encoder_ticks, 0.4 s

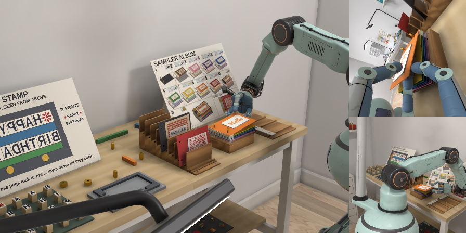R joints 22 66 77 57 103 26, 446 15 80, -22 97 -12, -2 -13 -99, 18, tips 0 -19 146, 14 8 146, -14 8 146. Torso joints 276. Base. Camera -405 1675 821, 52 -77 -38, -82 -57 1
2303,2803,2920,2695,3216,2342,18,0,-19,146,14,8,146,-14,8,146,276,0,0,2048

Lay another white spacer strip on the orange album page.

2315,2811,2897,2688,3230,2351,26,0,-23,147,20,12,147,-20,12,146,276,0,0,2048
